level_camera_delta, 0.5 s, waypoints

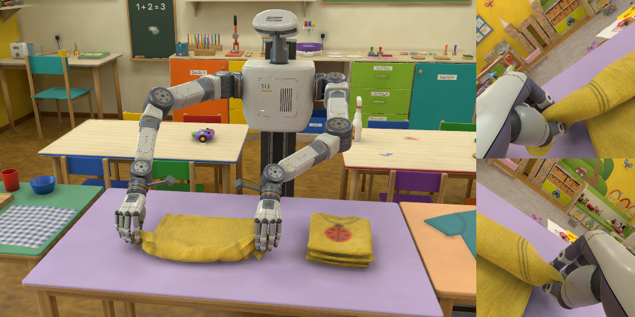R -309 721 1186, 2 92 -39, -12 -39 -91, 0, tips 17 38 124, 23 53 126, 2 47 125, -12 47 122, -28 49 109. L 58 718 1136, -9 92 -37, 12 38 92, 0, tips 14 -39 125, 20 -51 126, 5 -50 126, -12 -46 122, -28 -49 110. Camera 752, 0 37 93, 100 1 0

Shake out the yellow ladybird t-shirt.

R501501501502500500500t502528487i497483492m503492496r500502500l500502500 L500500500500500500500t504470486i499518492m499509495r500499500l500499500
